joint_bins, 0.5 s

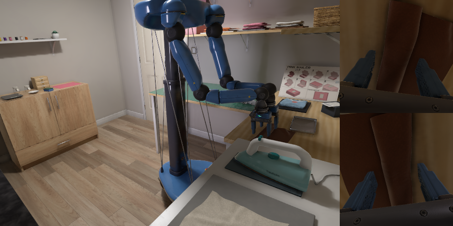R joints -23 18 79 -2 -91 -68, 532 -37 840, 10 0 -99, -99 -1 -10, 70. L joints -17 16 82 -2 -92 -73, 537 82 839, 10 0 -99, 99 1 10, 70. Torso joints 732. Base. Camera 831 -1129 1380, -63 69 -36, 76 65 -6

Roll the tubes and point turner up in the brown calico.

128 128 117 128 139 128 190 128 128 117 128 139 129 189 128 128 128 128
